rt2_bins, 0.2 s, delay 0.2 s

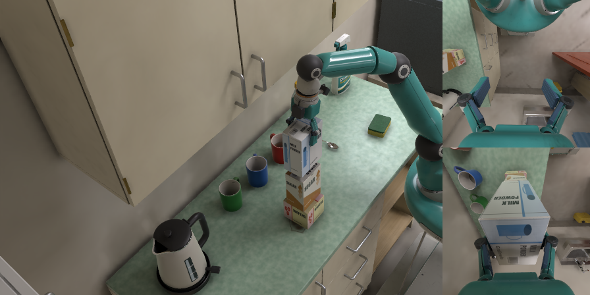R 404 -470 388, 17 0 -98, -1 100 0, 68. L 304 -21 456, 0 0 -100, 0 100 0, 96. Camera 1307 178 1488, -47 -53 -71, -65 75 -12

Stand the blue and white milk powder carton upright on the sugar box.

0 128 129 121 128 128 128 99 128 128 128 128 128 128 0
